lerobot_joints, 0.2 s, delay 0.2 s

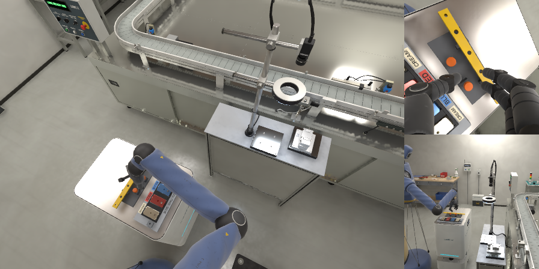R joints 50 32 -59 111 -84 -24 116, 662 2 60, 7 39 -92, 79 54 29, 40, tips 0 -32 176, 15 30 178, -15 31 178. Torso joints 874. Base. Camera 360 -469 1111, 49 12 -86, 13 -99 -7
{"j1.pos": 50.1, "j2.pos": 32.1, "j3.pos": -59.3, "j4.pos": 110.6, "j5.pos": -83.5, "j6.pos": -24.2, "j7.pos": 116.1, "grip.pos": 26, "thumb_x.pos": 0.0, "thumb_y.pos": -32.1, "thumb_z.pos": 176.5, "index_x.pos": 15.2, "index_y.pos": 30.5, "index_z.pos": 178.0, "middle_x.pos": -15.2, "middle_y.pos": 30.7, "middle_z.pos": 178.4, "t1.pos": 874.4, "forward.pos": 0.0, "left.pos": 0.0, "turn_left.pos": 0.0}

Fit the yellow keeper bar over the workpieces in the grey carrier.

{"j1.pos": 64.9, "j2.pos": 26.5, "j3.pos": -78.0, "j4.pos": 105.1, "j5.pos": -83.5, "j6.pos": -18.5, "j7.pos": 107.3, "grip.pos": 26, "thumb_x.pos": 0.0, "thumb_y.pos": -32.2, "thumb_z.pos": 176.5, "index_x.pos": 15.2, "index_y.pos": 30.4, "index_z.pos": 178.4, "middle_x.pos": -15.2, "middle_y.pos": 30.9, "middle_z.pos": 178.6, "t1.pos": 875.7, "forward.pos": 0.0, "left.pos": 0.0, "turn_left.pos": 0.0}
